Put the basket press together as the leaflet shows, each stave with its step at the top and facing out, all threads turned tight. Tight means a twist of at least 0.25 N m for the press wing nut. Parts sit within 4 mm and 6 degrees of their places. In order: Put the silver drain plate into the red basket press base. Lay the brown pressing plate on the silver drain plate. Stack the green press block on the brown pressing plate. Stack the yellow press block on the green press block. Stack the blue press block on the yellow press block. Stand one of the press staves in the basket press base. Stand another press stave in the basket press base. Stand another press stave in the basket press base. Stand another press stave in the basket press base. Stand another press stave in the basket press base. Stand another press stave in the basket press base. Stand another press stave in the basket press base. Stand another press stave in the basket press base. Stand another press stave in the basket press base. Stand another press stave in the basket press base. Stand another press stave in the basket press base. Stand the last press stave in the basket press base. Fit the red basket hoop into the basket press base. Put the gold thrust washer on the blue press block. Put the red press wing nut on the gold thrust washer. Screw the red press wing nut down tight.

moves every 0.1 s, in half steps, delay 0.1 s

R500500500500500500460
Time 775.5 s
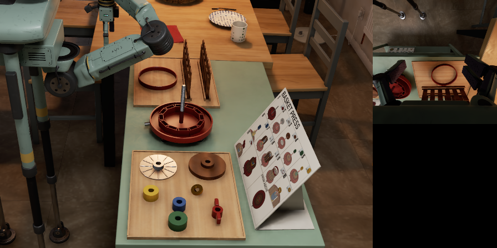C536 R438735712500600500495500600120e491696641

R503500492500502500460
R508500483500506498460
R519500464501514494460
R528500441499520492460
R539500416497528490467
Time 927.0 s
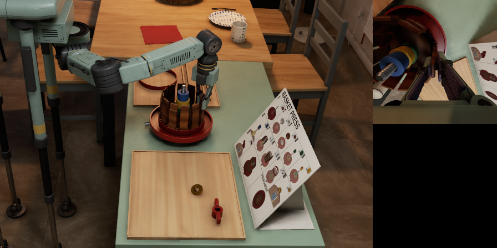C536 R535756635500600500591500458011e454711596

R500522500
R500514500
R500508500500500500520
R500502500
R500498500
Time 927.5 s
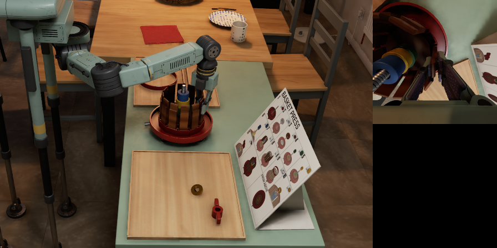C536 R534760635500600500591500458017e454712596

hold
hold
hold
hold
hold
R500486500
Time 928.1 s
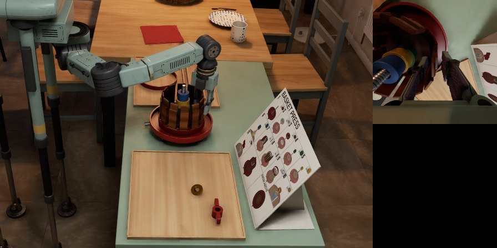C536 R534760635500600500591500458031e454712596

R500470500
R500444502
R499424504500502500500
R500410516500510500500
R501408534500522500500
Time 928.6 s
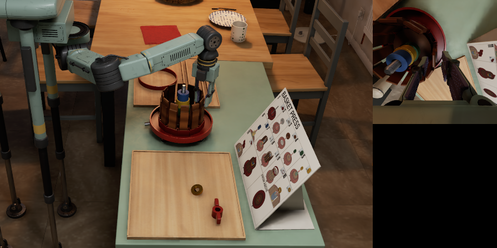C536 R534746636500600500590500457031e455704599

R503420565500538500500
R502438593500552500500
R501468611500562500500
R504498620500568500500
R504518622502570500500e550496547
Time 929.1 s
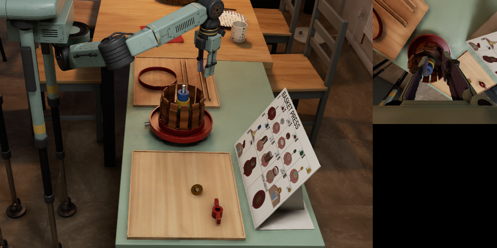C536 R535730658500600500563500422031e463691612

R503524626502572500500e558508550
R504526622502570500500e560516552
R504526624500572500500e558512562
R504526624500572500500e559518568
R504524620500570498500e551512571
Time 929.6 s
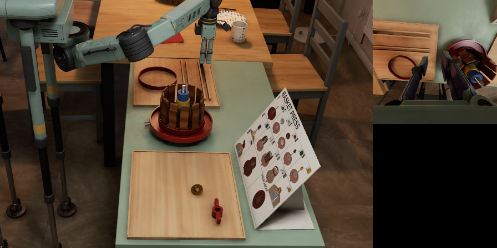C536 R536736693500600499500499400031e480694629

R504526622502570498500e546508579
R504526624502572498500e547516585
R504526624502572500500e540514590
R504526624502572500500e531504599
R504526624500572498500e524502604
